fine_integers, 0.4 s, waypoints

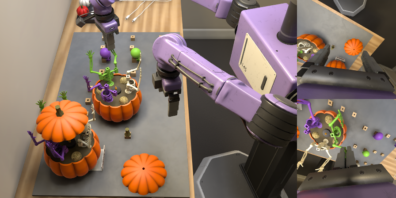R 551 -321 262, -3 3 -100, 29 -96 -3, 7. L 425 17 292, 0 0 -100, 0 100 0, 94. Base. Camera 638 666 1100, -15 -63 -76, -97 25 -2
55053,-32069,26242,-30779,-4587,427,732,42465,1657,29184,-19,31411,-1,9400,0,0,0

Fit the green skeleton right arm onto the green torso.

55189,-32165,26039,-30802,-4678,347,633,42424,1637,29209,-20,31410,-6,9400,1,1,2
